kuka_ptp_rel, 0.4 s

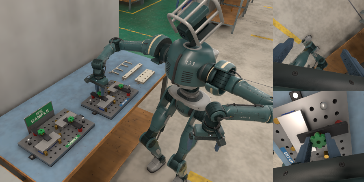R joints 52 73 -55 111 -100 92 -158, 398 -368 87, -1 0 -100, 20 -98 0, 32. L joints 116 77 -107 118 99 -94 86, 373 349 195, 0 0 -100, 72 -70 0, 110. Torso joints 390. Base. Camera 1029 568 941, -58 -56 -60, -72 69 5

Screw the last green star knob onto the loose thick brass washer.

R: PTP_REL {A1 -0.77, A2 -0.21, A3 0.77, A4 -0.09, A5 -0.24, A6 0.23, A7 19.01}
R: GRIP(0.0)
